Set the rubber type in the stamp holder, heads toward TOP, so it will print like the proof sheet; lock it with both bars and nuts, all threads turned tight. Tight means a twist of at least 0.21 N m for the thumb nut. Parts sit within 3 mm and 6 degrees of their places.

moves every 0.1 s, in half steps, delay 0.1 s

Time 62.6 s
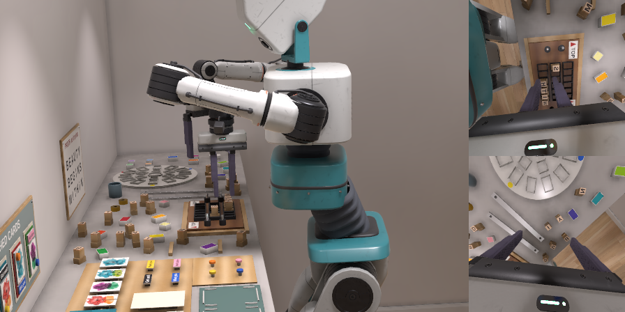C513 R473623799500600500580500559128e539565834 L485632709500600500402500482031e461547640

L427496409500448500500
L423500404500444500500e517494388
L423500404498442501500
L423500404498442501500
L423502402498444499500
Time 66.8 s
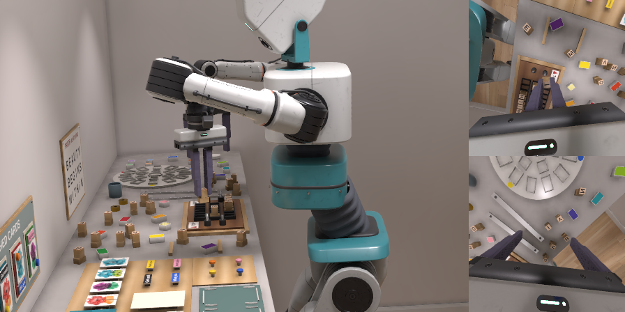C513 R473623799500600500580500559128e539565834 L479627697500600499406499467017e463543630

L559522568502544499500
L537518543502528499500
L519512520502512501500
L506506508502504501500
hold
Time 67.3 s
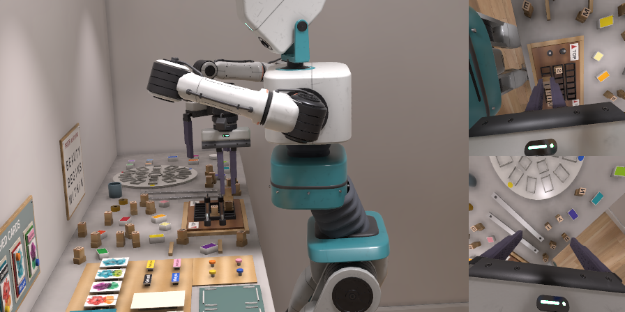C513 R473623799500600500580500559128e539565834 L490631710500600500400500495017e462546644

hold
hold
hold
L498508499
L498518501
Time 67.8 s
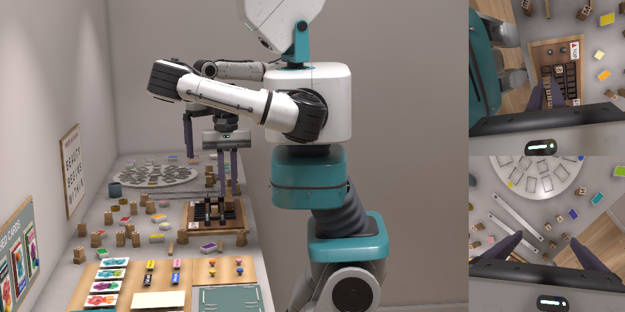C513 R473623799500600500580500559128e539565834 L490631711500600500400500495017e462546644

L499526502
L499530502
L500530500
L500528500
L500522500
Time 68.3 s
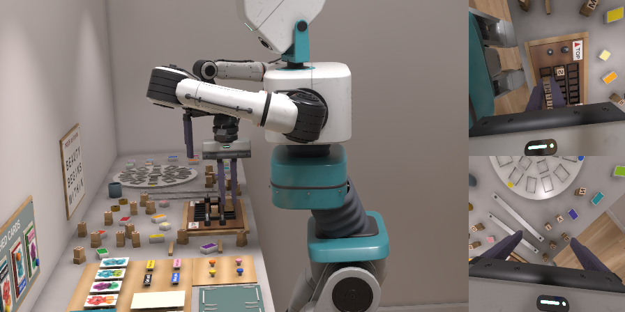C513 R473623799500600500580500559128e539565834 L490640711500600500400500495017e461550646

L500514500
L500508500
L500506500
hold
hold
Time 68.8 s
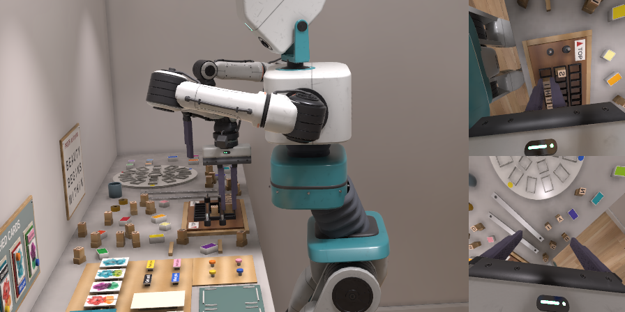C513 R473623799500600500580500559128e539565834 L490642711500600500400500495017e460552646

L500500500501500498514
hold
hold
hold
hold
hold
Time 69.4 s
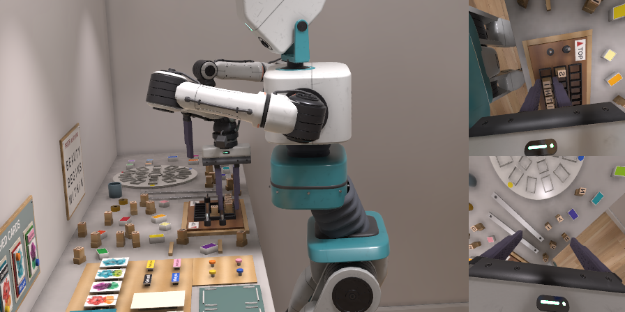C513 R473623799500600500580500559128e539565834 L490642711500600500400500495031e460552646

L500498500
L500492500
L498482499
L495464496500498500500
L486450490502494501500e507464471
L464458473506488502500e504472439
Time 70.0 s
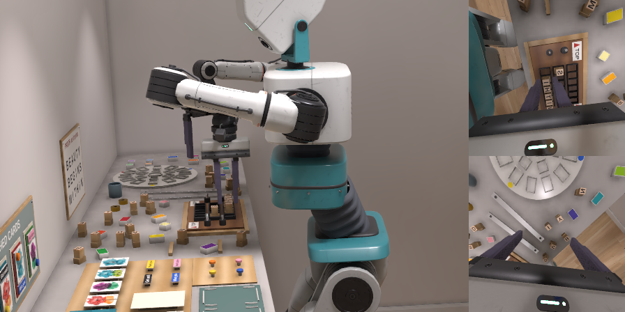C513 R473623799500600500580500559128e539565834 L489635710500600501400500493031e461547642

L439474452510480501500
L417488435514472502500
L404498425515466505500
L398500421515464505500
L397500421515464505500
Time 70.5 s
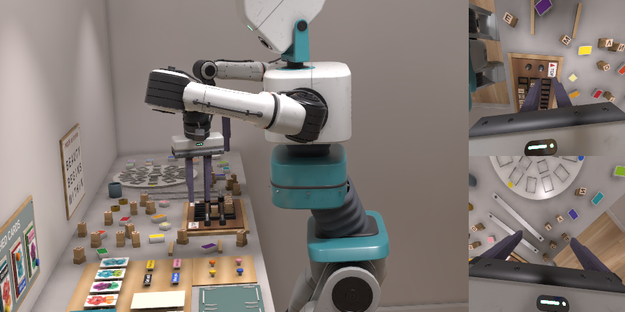C513 R473623799500600500580500559128e539565834 L469631694496599513405500469031e464548616

L397500421514464508500
L397502421514464510500e549520413
L397500421514464510500e550520425
L397500421514464510500e548516437
L397500421513464512500
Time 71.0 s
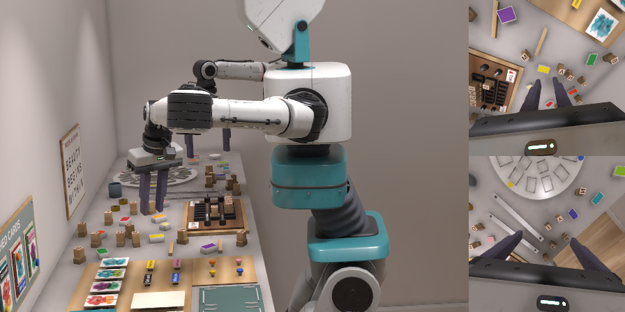C513 R474623799500600500580500559128e539565834 L437631669481595524423501436031e479556585

L396498423511464514500
L397504421510464516500
L398508421510466516500
L411514429509468513500
L424520441507474512500
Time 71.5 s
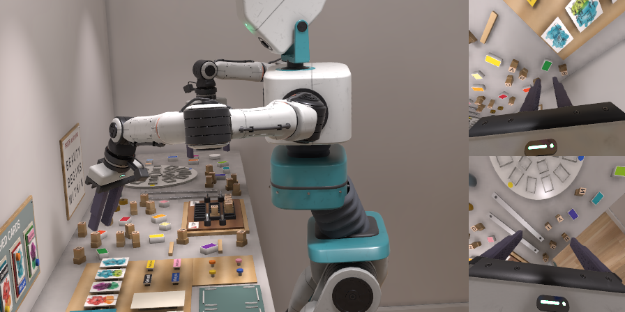C513 R473623799500600500580500559128e539565834 L411632650463589525446500416031e486560578

L449518462503482509500
L476510482501490504500
L491504495
hold
hold
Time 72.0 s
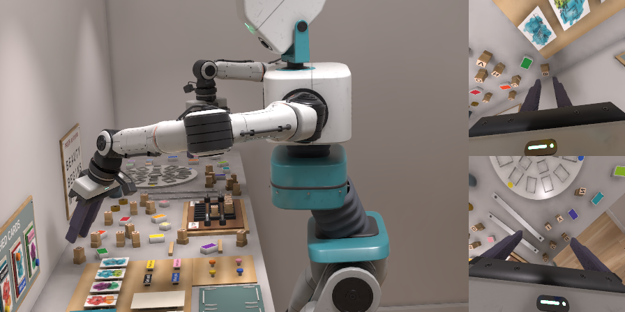C513 R473623799500600500580500559128e539565834 L401636642455587522456500410031e486563578

hold
hold
L502514501e500498500
L502530501e498504501
L502536501e498508501
L502538501
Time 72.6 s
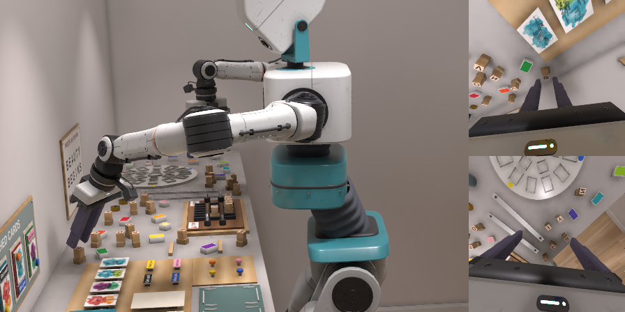C513 R473623799500600500580500559128e539565834 L402640642455587522456500410031e486564578

L500528500499500502500
L500516500499500502481
L500506500500500500500
hold
hold
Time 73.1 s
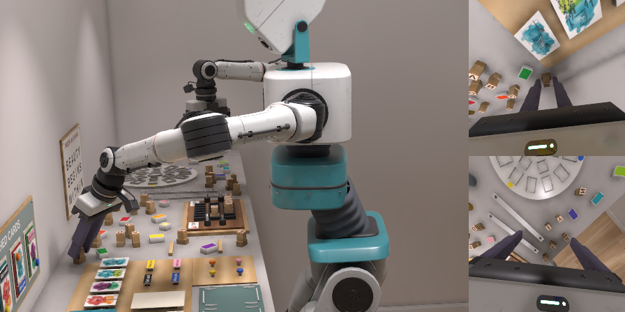C513 R473623799500600500580500559128e539565834 L402645643455587522456500410031e485566578

hold
hold
L500498500
L500490500500500500494
L502476501
L505450506500502500500
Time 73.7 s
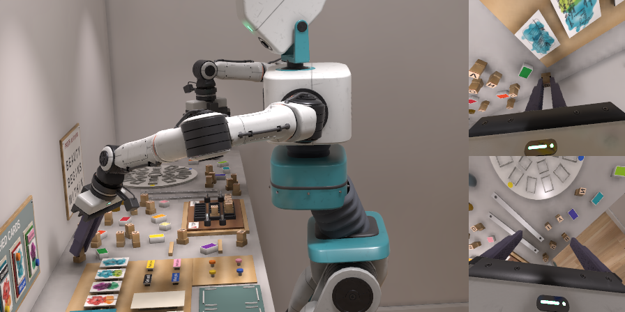C513 R473623799500600500580500559128e539565834 L402644643455587522456500410017e485565578

L511426514500506500500
L530424538500514500500
L549436567500522500500
L563462588501530498500e490476512
L574486600501534498500
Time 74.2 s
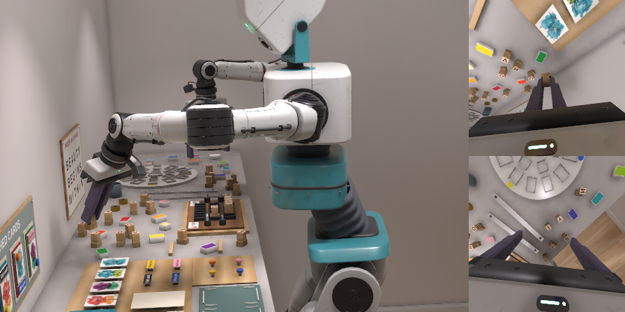C513 R473623799500600500580500559128e539565834 L410626654458586528444499417017e487560577

L578498603500534500500
L577500605500536500500
L578500607501536498500
L579500605501536498500e462486543
L577500605502536499500e459488552
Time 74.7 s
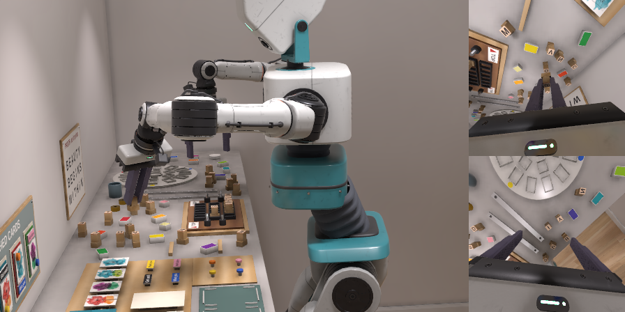C513 R473623799500600500580500559128e539565834 L434625686471587541418499443017e477556588

L577500605502536499500e457494558
L577500605500536500500e455492572
L578500603500536500500e457492579
L578502603502534501500e461500582
L576508602502534499500e465504590
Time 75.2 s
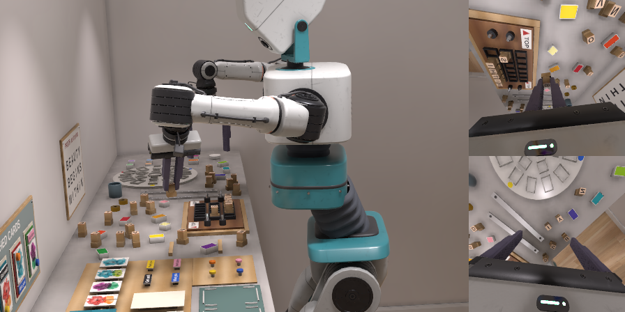C513 R473623799500600500580500559128e539565834 L456626715487587548403499474017e465554609

L568518592501532498500
L558522578500526500500
L537518551502516501500
L518510524502508501500
L507504506
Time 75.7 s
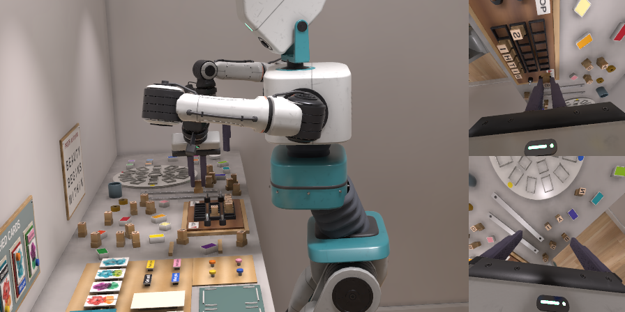C513 R473623799500600500580500559128e539565834 L469630733497587550400500494017e460557626

hold
hold
hold
hold
L498510499
L498520499
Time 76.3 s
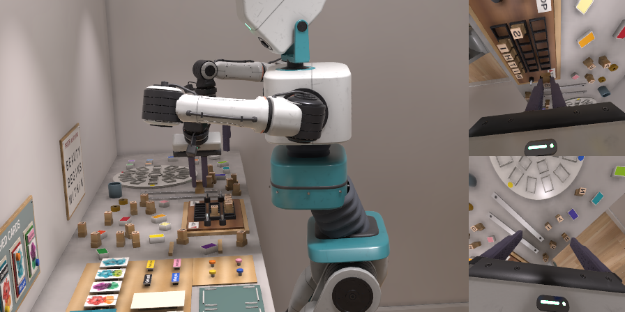C513 R473623799500600500580500559128e539565834 L469631733497587550400500495017e459558627

L500526500500502500500
L500530500
L500532500
L500528500
L500520500
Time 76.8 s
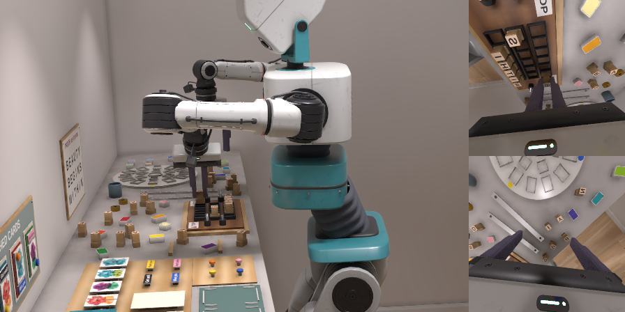C513 R473623799500600500580500559128e539565834 L469638733498587550400500496017e459562627

L500516500
L500510500
L500504500
hold
hold
L500500500501500498514
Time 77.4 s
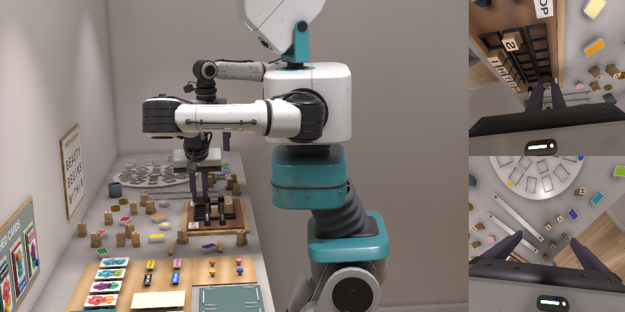C513 R473623799500600500580500559128e539565834 L469641733498587550400500496017e459564628

hold
hold
hold
hold
hold
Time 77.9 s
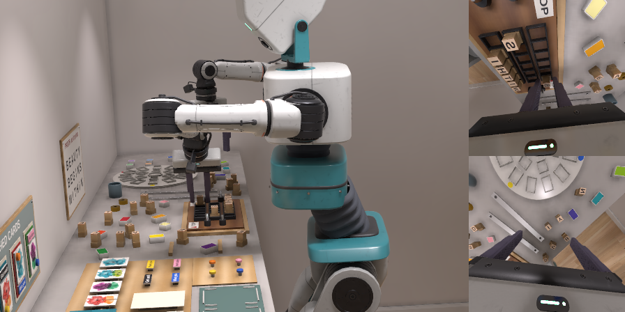C513 R473623799500600500580500559128e539565834 L469641733498587550400501496031e459564627

L500498500
L500490500e501484502
L497476497498502501500e502476501
L494458492498506501500e503476489
L480456475494518500500
L463468451487534500500
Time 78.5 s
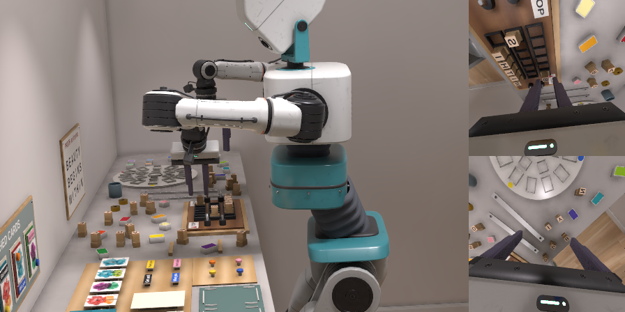C513 R473623799500600500580500559128e539565834 L468635731500587549400500500031e459560626

L446482429484552504500e505520462
L435492411480566504500e503534470
L431500402479572508500
L428502401479576513500
L426502398481576515500
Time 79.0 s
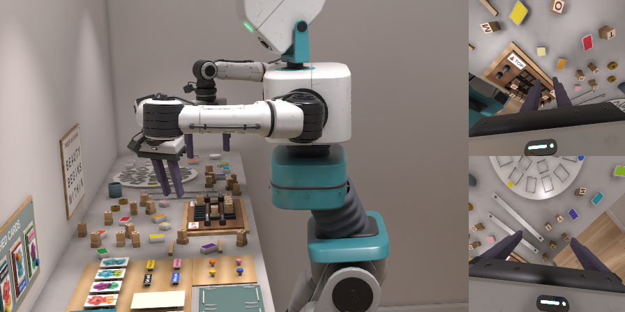C513 R473623799500600500580500559128e539565834 L451631709517595528415499553031e461563618

L424500398482576518500
L424504398483574522500
L424512398486574525500
L429520403491570522500
L438526416494562519500e513498462
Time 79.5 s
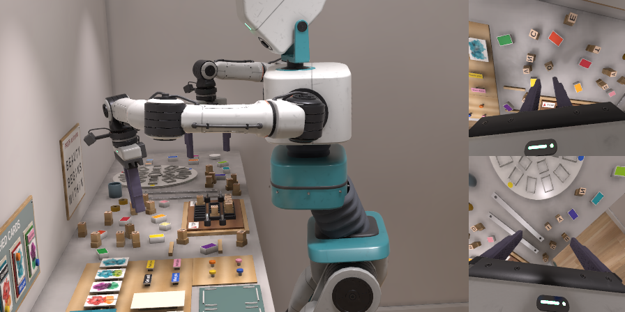C513 R473623799500600500580500559128e539565834 L431633681509599504471499596031e462562614

L453524440495546515500e511498472
L474514467497526510500e508504480
L489508486498512506500
L495504494
hold
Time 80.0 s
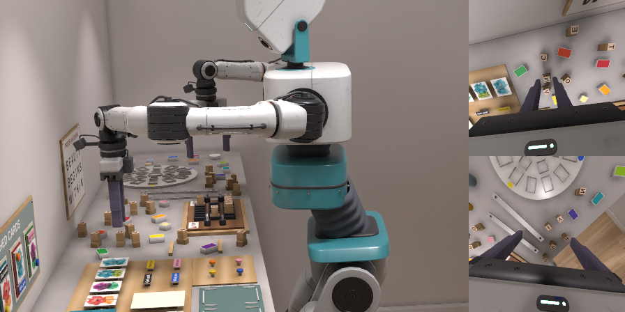C513 R473623799500600500580500559128e539565834 L422637669500600500501500600031e464563607

hold
L502514501
L502528499
L501536498502502501500
L501534498
L501526498
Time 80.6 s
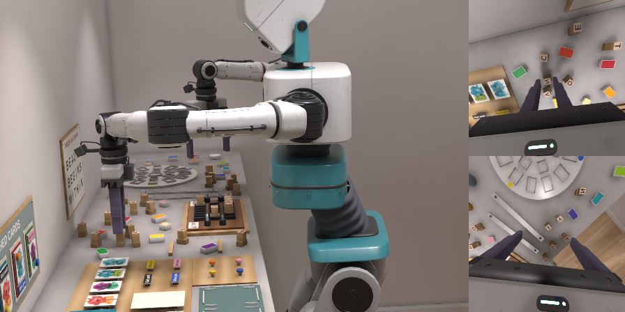C513 R473623799500600500580500559128e539565834 L423643669500600500502500600031e464566606

L499514502500500500481
L499506502
hold
hold
hold
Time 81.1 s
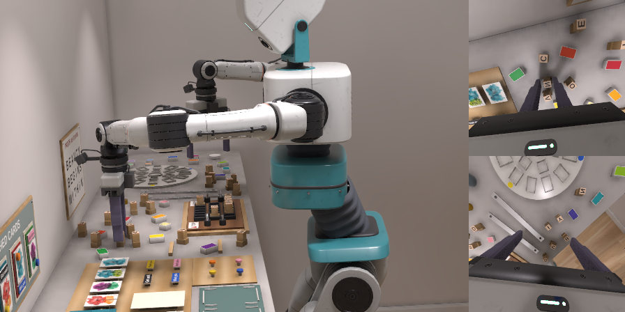C513 R473623799500600500580500559128e539565834 L422646669500600500502500600031e464567607

hold
L500498500
L500490500500500500494
L500478500
L502450501
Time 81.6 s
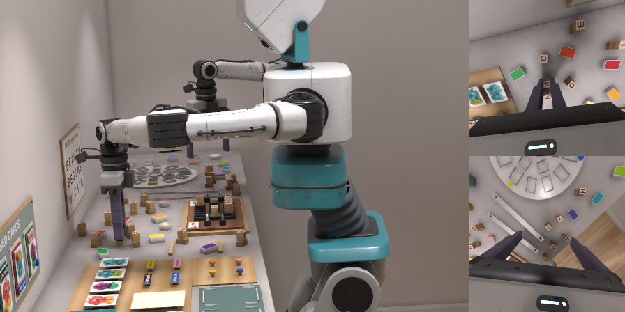C513 R473623799500600500580500559128e539565834 L423644669500600500502500600017e464566607

L507426504500504500500
L525424514500516500500
L549436525498530499500
L578460540499548498500
L599484553501564498500e496486513
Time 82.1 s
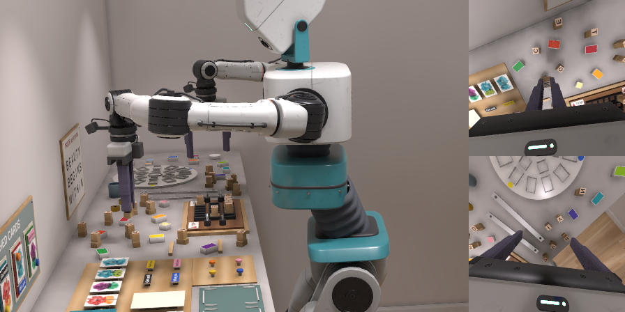C513 R473623799500600500580500559128e539565834 L431627673499600500519500598017e465559606

L610498558501570498500e494488519
L613500561501572498500
L615500562501572498500
L615500562501572498500
L613506561501572498500
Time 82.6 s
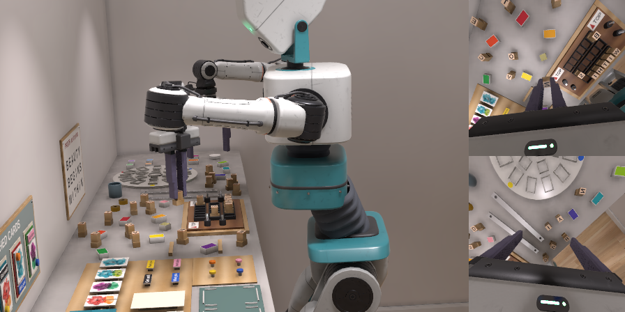C513 R473623799500600500580500559128e539565834 L465626691500600500581500558017e462556616

L611510561501572498500
L601516553501564498500e488502582
L583522544501552498500e493504573
L554520529502534499500
L527512514502516501500
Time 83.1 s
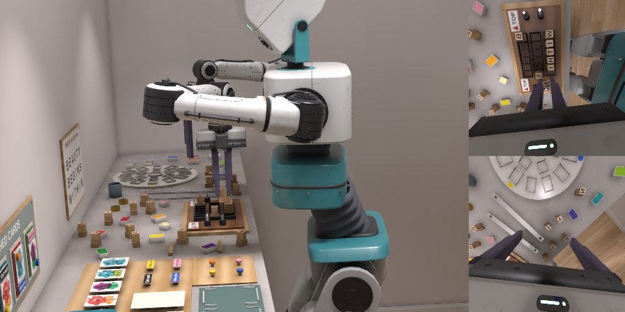C513 R473623799500600500580500559128e539565834 L489630704500600499600500510017e459557634

L509504505500506500500
hold
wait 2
L500500500
hold
hold
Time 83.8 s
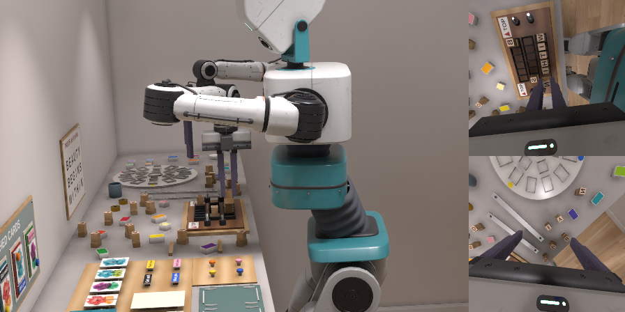C513 R473623799500600500580500559128e539565834 L491631705500600500600500505017e459558637

L499508502
L499518502
L499528502
L499532502
L500532500
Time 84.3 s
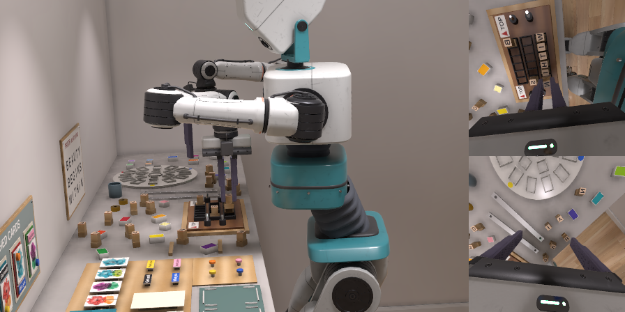C513 R473623799500600500580500559128e539565834 L490637705500600500600500505017e458561638

L500528500
L500522500
L500514500
L500508500
L500506500
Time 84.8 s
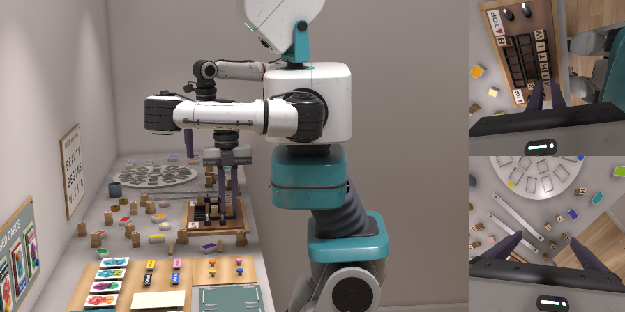C513 R473623799500600500580500559128e539565834 L491642705500600500600500505017e458564639

hold
hold
L500500500
hold
hold
hold
L500500500500500500514
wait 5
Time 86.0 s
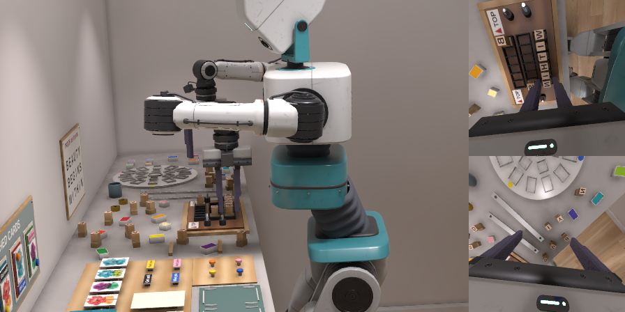C513 R473623799500600500580500559128e539565834 L490642705500600500600500505031e458564639

L500498500
L500492500
L500480500
L501462496498498499500
L503454482496488499500
L508460459490472499500
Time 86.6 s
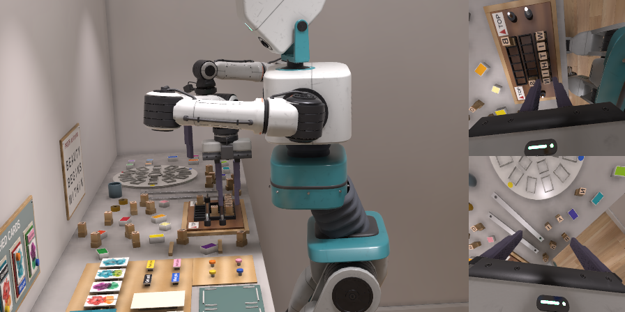C513 R473623799500600500580500559128e539565834 L491635704500600499600500509031e458560637

L513474435484456497500
L518488412481442492500
L520498393478430489500
L521506387477426487500e516500407
L522514394478428483500e524506399
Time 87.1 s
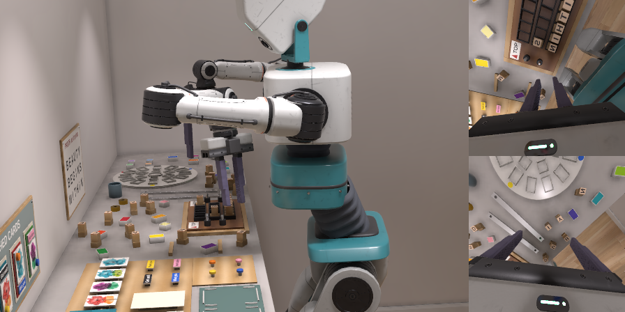C513 R473623799500600500580500559128e539565834 L496632679513598484578499562031e461557619

L520520408482438484500
L515522429488452486500
L509514457494472492500
L504508480497488497500
hold
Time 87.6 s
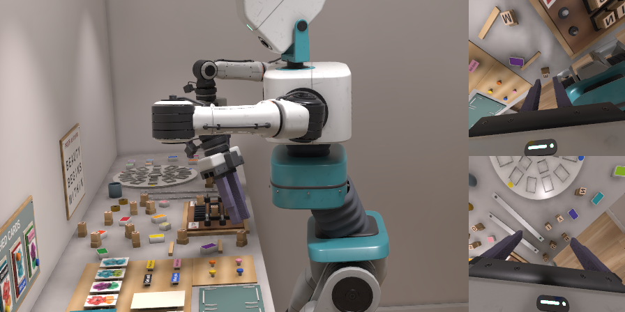C513 R473623799500600500580500559128e539565834 L499636662530594484549500587031e468561600

hold
hold
L500514500
L501530498500498500500
L501536498
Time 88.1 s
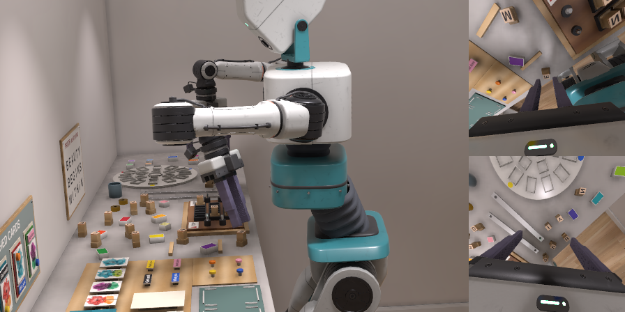C513 R473623799500600500580500559128e539565834 L499638662530594483549500587031e468562600

L500536500
L500528500
L500516500500500500481
L500506500
hold
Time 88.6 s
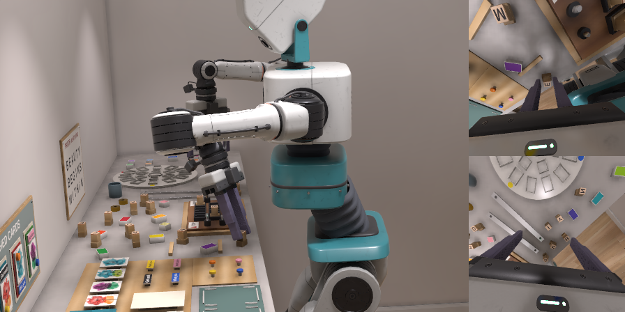C513 R473623799500600500580500559128e539565834 L499646662530594483548500588031e467567600

hold
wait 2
L500498500500500500494
L500492500
L500480500
L499452504500496500500
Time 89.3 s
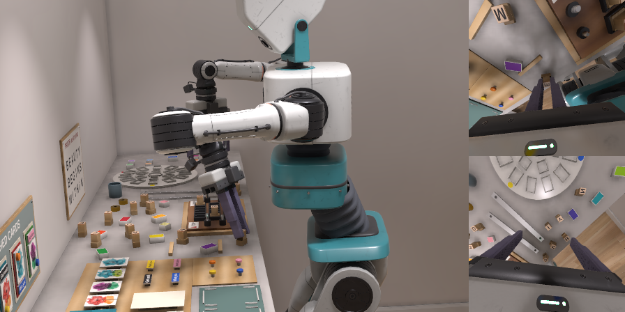C513 R473623799500600500580500559128e539565834 L499644662530594484548500588017e467567600

L497430511500490500500e504454499
L491426531498472499500
L484434552498452499500
L479458571501436498500
L475482584501424498500e493486517
